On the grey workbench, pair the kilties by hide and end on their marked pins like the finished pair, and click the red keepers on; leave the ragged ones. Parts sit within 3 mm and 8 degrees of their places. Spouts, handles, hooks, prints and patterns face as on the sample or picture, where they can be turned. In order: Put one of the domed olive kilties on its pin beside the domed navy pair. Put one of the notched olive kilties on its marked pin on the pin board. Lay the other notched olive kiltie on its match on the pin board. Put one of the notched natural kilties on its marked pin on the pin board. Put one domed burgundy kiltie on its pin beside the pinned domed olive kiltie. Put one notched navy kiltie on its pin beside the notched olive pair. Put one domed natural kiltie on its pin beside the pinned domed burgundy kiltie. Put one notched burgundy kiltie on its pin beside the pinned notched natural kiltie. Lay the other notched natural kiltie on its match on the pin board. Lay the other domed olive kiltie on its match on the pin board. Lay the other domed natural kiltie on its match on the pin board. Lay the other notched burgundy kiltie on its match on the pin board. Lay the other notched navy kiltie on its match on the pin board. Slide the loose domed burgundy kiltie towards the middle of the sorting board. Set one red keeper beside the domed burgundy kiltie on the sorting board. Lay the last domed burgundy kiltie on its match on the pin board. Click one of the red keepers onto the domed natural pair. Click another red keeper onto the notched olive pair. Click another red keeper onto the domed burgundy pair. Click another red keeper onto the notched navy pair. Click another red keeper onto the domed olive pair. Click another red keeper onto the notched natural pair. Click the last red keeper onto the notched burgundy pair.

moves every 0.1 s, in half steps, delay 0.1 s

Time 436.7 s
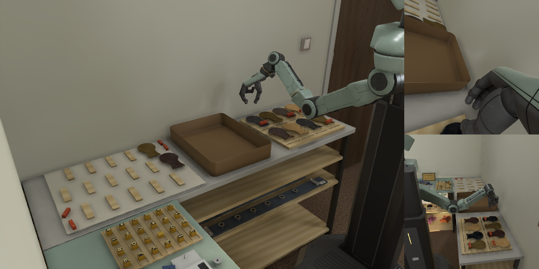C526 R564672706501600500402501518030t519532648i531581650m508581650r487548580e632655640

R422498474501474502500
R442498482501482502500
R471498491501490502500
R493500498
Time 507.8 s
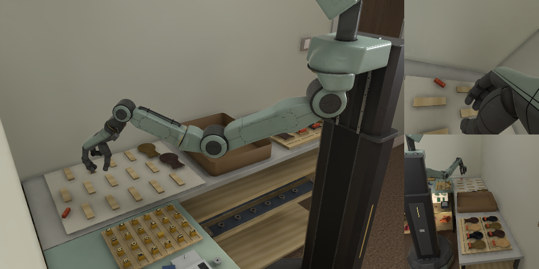C526 R398672540500600499400500509028t519533649i531580650m508580650r487548580e509642533

B540500500
B536500501
B532500501
B528500500
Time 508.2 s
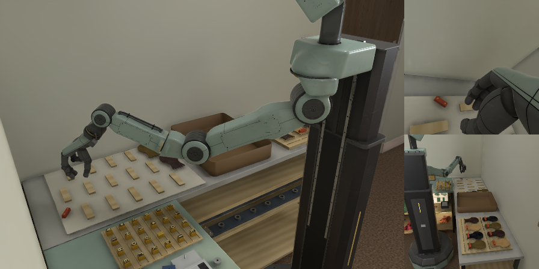C526 R383672530500600500400500509028t519533649i531580650m508580650r487548580e494642523

B524500500
B520500500
B515500500
B511500500
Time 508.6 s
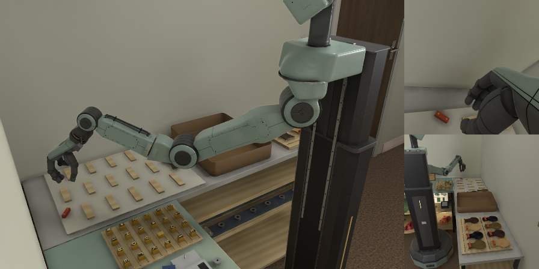C526 R373672524500600499400500509028t519533649i531580650m508580650r487548580e485642517

B506500500
hold
hold
hold
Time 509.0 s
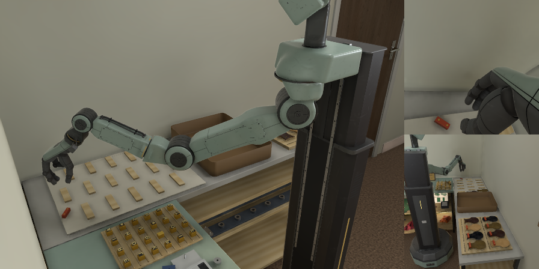C526 R371672522500600500400500509028t519533649i531580650m508580650r487548580e482642515

hold
hold
R494524490
R489548481
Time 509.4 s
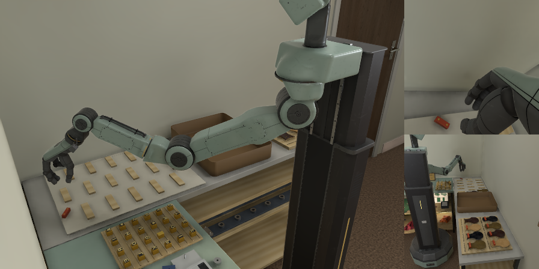C526 R371672522500600499400500509028t519533649i531580650m508580650r487548580e482643515

R490576482
R492594488
R498602494
R499594498501500502500
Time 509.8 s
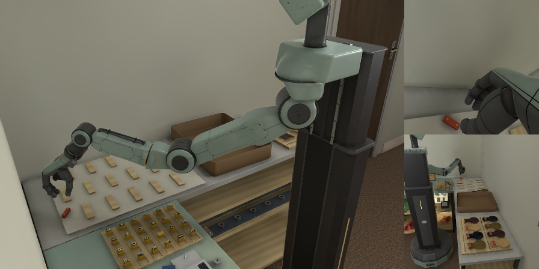C526 R369685519501600499400501509028t519533649i531580650m508580650r487548580e483645513

R500574500
R502552499
R502526499
R500508500
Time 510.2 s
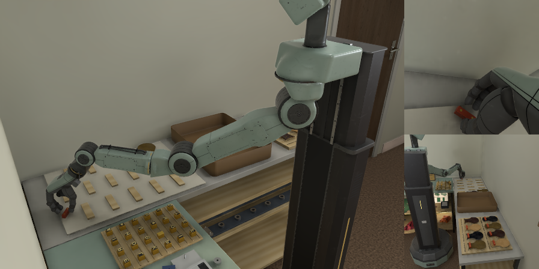C526 R369703519501600500400500509028t519533649i531580650m508580650r487548580e485648513

hold
hold
Rt500502500i500499500m500499500
Rt500505500i500496500m500496500
Rt500505500m500496500
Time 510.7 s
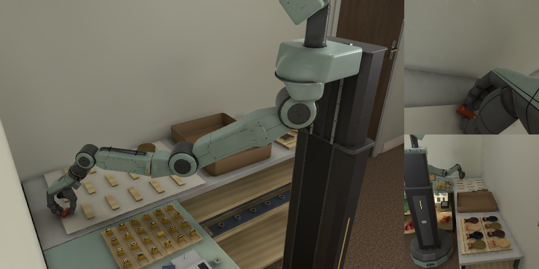C526 R369705519500600500400500509028t519533649i531579650m508580650r487548580e485648513

Rt500505500i500496500m500495500
Rt500504500i500496500m500495500
Rt500504500i500496500m500495500
Rt500504500i500496500m500495500
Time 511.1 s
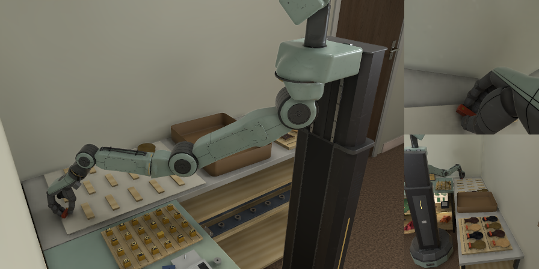C526 R369705519500600500400500509017t519538649i531575650m508574650r487548580e485648513

Rt500505500i500496500m500495500
Rt500500499i500498500m501500500
Rt501508497i499497499m500497498r500500499
Rt501517494i498494497m500493496r500500496
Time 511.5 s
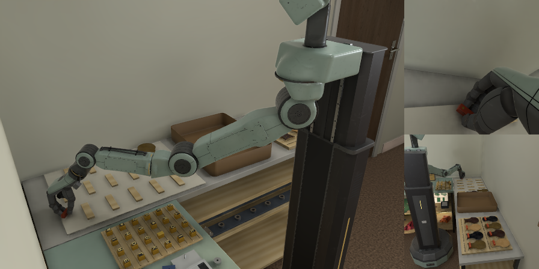C526 R369705519500600500400500509011t520540649i531571650m508570650r487548580e485648513

Rt502523492i498491496m499490495
Rt502521493r500500496
Rr500500497
Rr500500497
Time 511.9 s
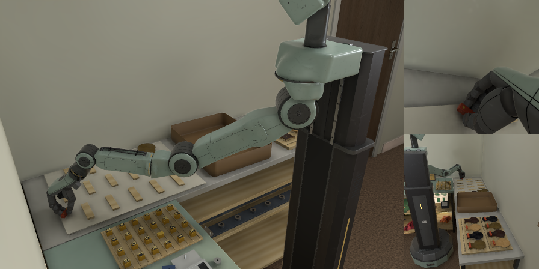C526 R369705519500600500400500509008t520543648i530571649m508570649r487548576e485648513

Rr500501497
hold
R500498500r500501497
R500494500
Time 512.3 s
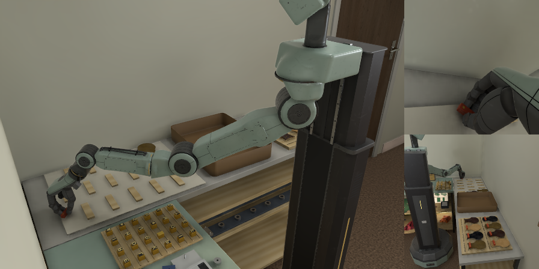C526 R369705519500600500400500509008t520543648i530571649m508570649r487549572e485648513

R500484500r500501497
R502464499
R502444499
R506424500r500502499
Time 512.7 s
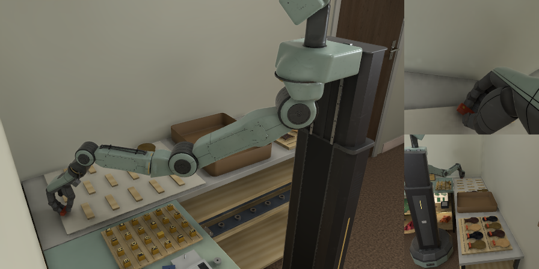C526 R369703519500600500400500509008t520543648i530571649m508570649r487550569e485648513

R513412500
R526414499
R541420499
R557436498
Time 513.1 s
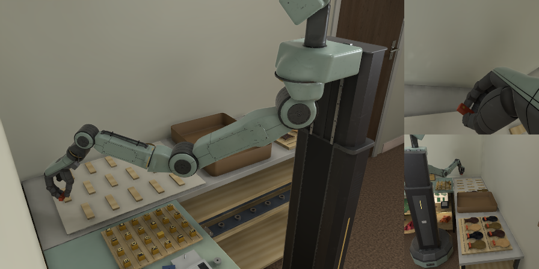C526 R372683519499600500400499509008t520543648i530571649m508570649r487552567e485649513

R567456498
R562476499
R551490498
R530498498
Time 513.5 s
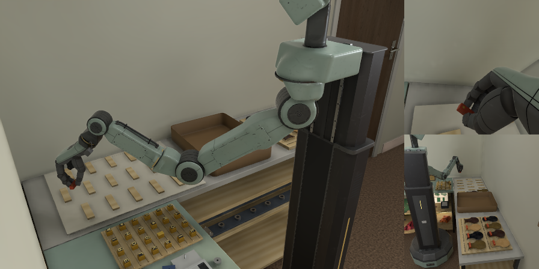C526 R385672519499600500400499509008t520543648i530571649m508570649r487552567e491657513

hold
hold
hold
hold
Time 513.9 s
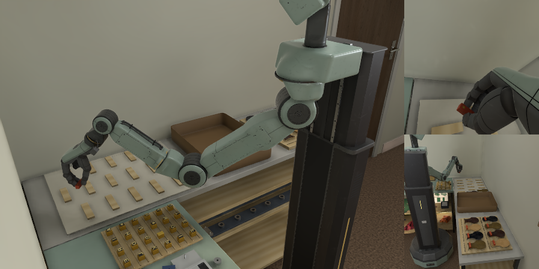C526 R388672518500600500400500509008t520543648i530571649m508570649r487552567e492659513

hold
hold
B497500500
B493500500
B489500500
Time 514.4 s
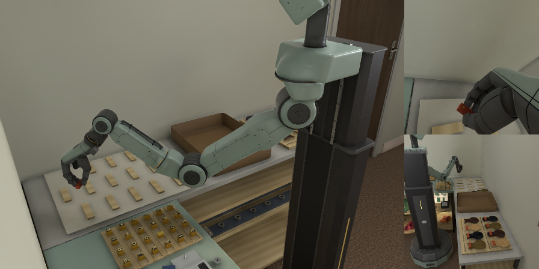C526 R389672519500600500400500509008t520543648i530571649m508570649r487552567e493659513

B485500500
B481500500
B478500500
B475500499
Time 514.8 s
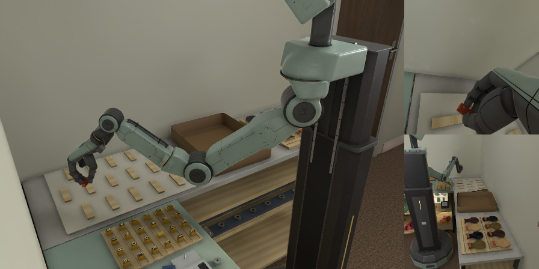C526 R394672522500600500400500509008t520543648i530571649m508570649r487552567e498659517

Rt501519493m499490495 B471500499
B468500499
B465500500
B461500500
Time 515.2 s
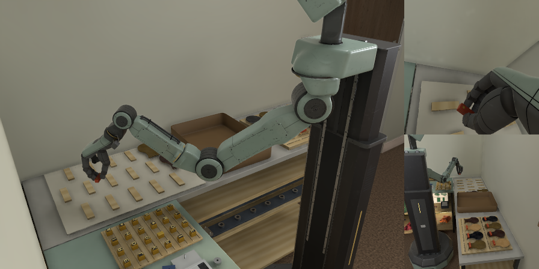C526 R405672529500600500400500509008t519543648i530571649m507570649r487552567e509659524

B458500500
B456500499
B453500499
B450500499
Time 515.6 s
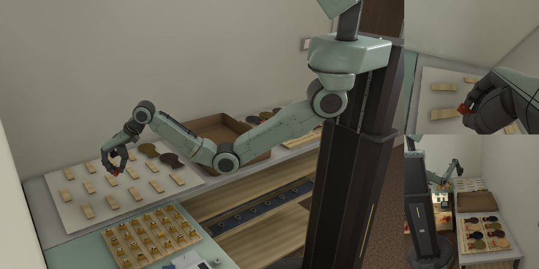C526 R421672539500600500400500509008t519543648i530571649m507570649r487552567e524659533

B447500500
B445500500
B443500499
B442500499
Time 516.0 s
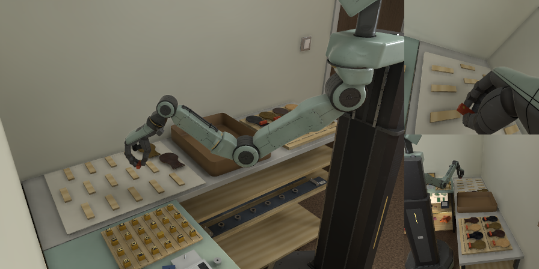C526 R440672552500600500400500509008t519543648i530571649m507570649r487552567e544659546

B440500499
B438500499
B437500499
B436500499
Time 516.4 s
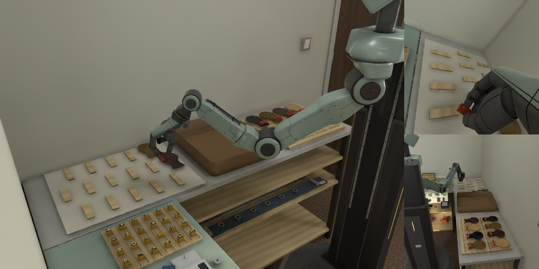C526 R463672567500600500400500510008t519543648i530571649m507570649r487552567e567659561

B435500499
B434500499
B434500500
B434500500
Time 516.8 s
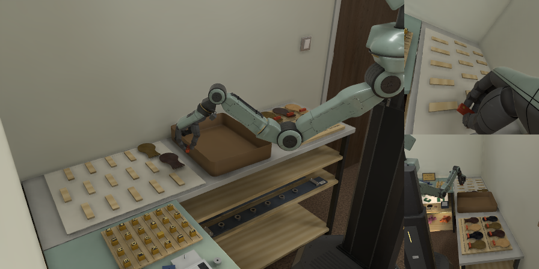C526 R488672582500600500400500510008t519543648i530571649m507570649r487552567e592659576

B434500499
B434500499
B434500499
B435500499
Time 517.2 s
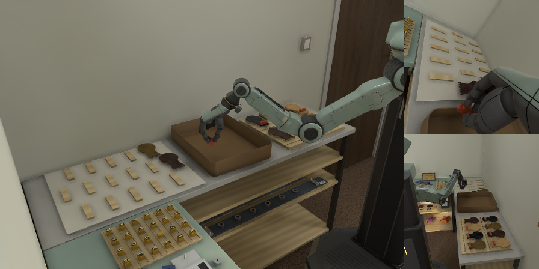C526 R513672598500600500401500510008t519543648i530571649m507570649r487552567e617659592

B436500499
B437500499
B438500499
B440500499
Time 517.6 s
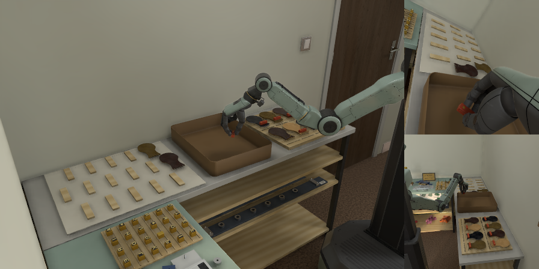C526 R535672612500600500401500510008t519543648i530571649m507570649r487552567e642659607

B442500500
B443500500
B445500499
B448500499
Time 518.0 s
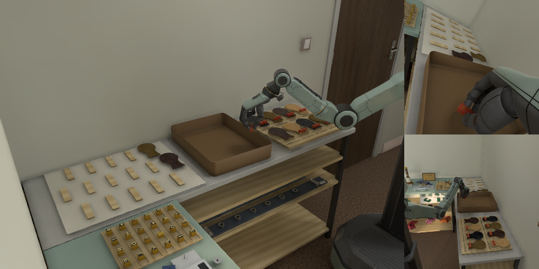C526 R558672626500600500401500510008t519543648i530571649m507570649r487552567e664659621

B451500499
B453500500
B455500500
B458500500
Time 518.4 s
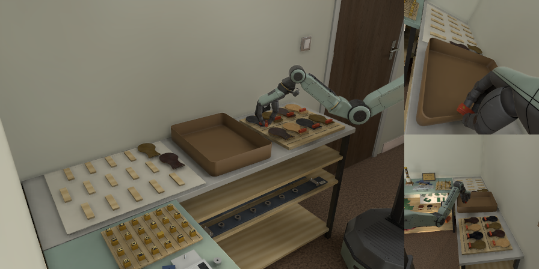C526 R580672640500600500401500511008t519543648i530571649m507570649r487552567e683659633

B461500499
B464500499
B468500499
B472500500
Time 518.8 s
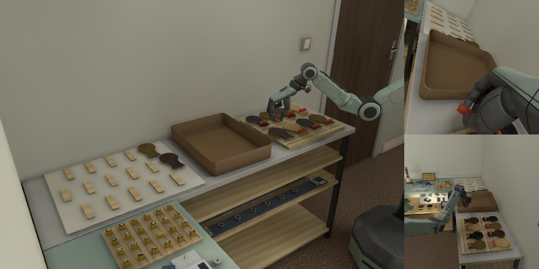C526 R594672649500600500401500511008t519543648i530571649m507570649r487552567e699659642

B475500500
B478500500
B481500500
R500500500 B485500500
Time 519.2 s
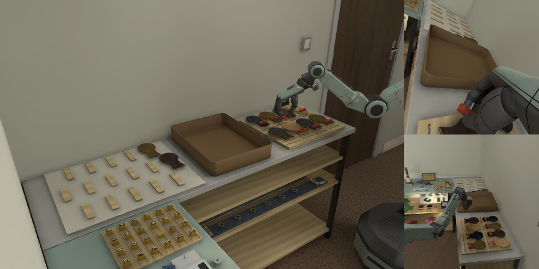C526 R605672656500600500401500511008t519543648i530571649m507570649r487552567e709659648

B489500500
B493500500
hold
Rt500519493
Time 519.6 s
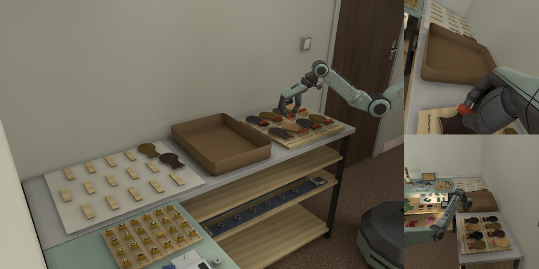C526 R610672659500600500401500511008t519543648i530571649m507570649r487552567e713659651

hold
hold
hold
R501498502500510500500
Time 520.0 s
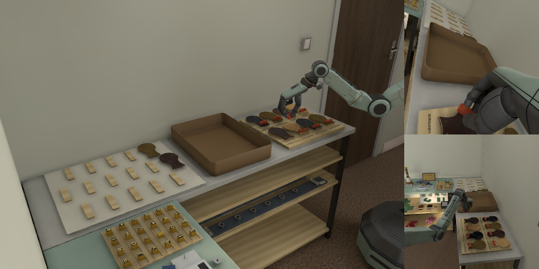C526 R609672659500600500401500511008t519543648i530571649m507570649r487552567e713659651

R501500502500522500500
R502500499500530500500
R502500499500534500500
R503500500500536500500
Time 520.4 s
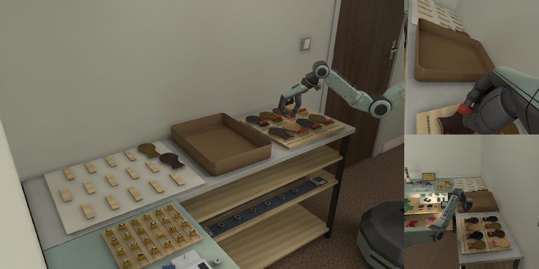C526 R610672659500600500402500522008t519543648i530571649m507570649r487552567e713660649

R503500500502536499500
R501498502502536499500
R502498499500536500500
R503498500501536502500
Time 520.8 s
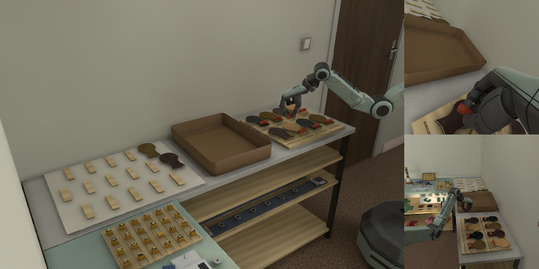C526 R610672659500600500414500551008t519543648i530571649m507570649r487552567e712659645

R503500500502536499500
R503500500502536499500
R501500502502536499500
R500500500500530500500
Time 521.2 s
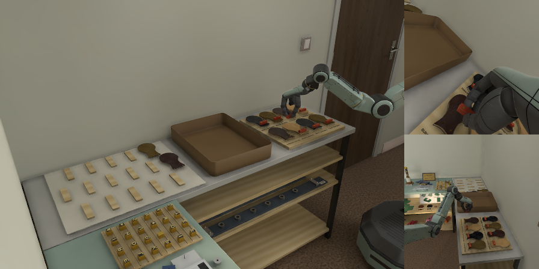C526 R611672659500600500432500573008t519543648i530571649m507570649r487552567e710656641

R502500499500524500500
R501498502
hold
R500500500502500499500
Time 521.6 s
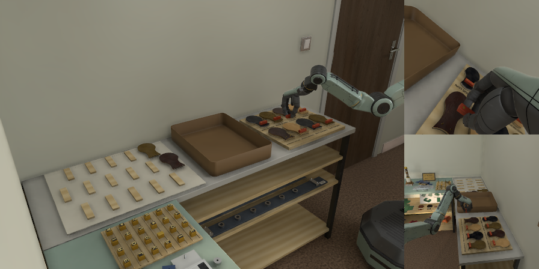C526 R611672659500600500446500584008t519543648i530571649m507570649r487552567e708653639

hold
R502500499500500500500
Rt502519493
R500504500
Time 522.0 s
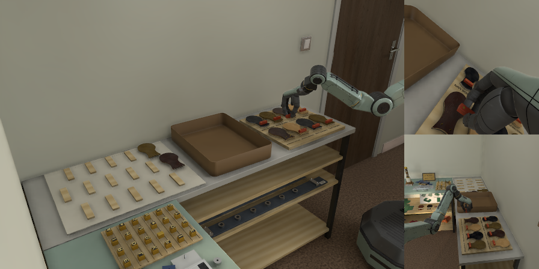C526 R611672659500600500446500584008t519543648i530571649m507570649r487552567e708653638

R502520499
R502538496500498500500
R502558496500496500500
R500570497500494500500
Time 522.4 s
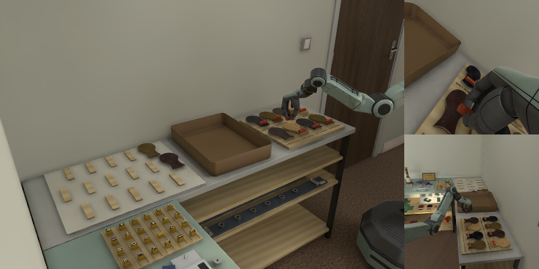C526 R611676659500600500446500584008t519543648i530571649m507570649r487552567e709655638

R500572500
R500564500498498501500
R502548499
R502532499
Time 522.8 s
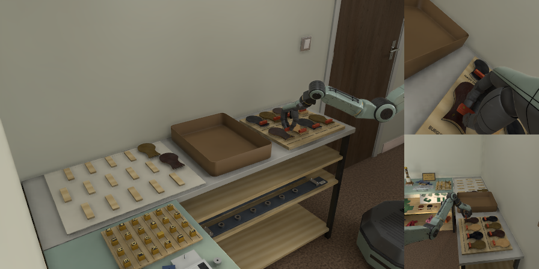C526 R611692659500600500443500582008t519543648i530571649m507570649r487552567e714661639

R500514500
R500504500
hold
hold
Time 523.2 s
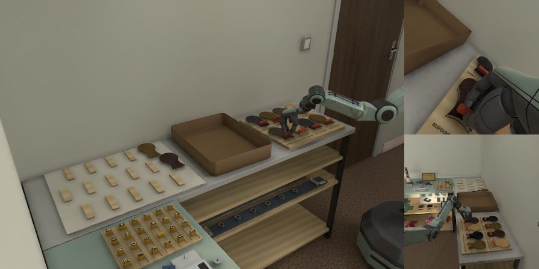C526 R611696658500600500443500582008t519543648i530571649m507570649r487552567e715662639

R500500500501498502500
R500504500
R500508500500498500500
R500512500
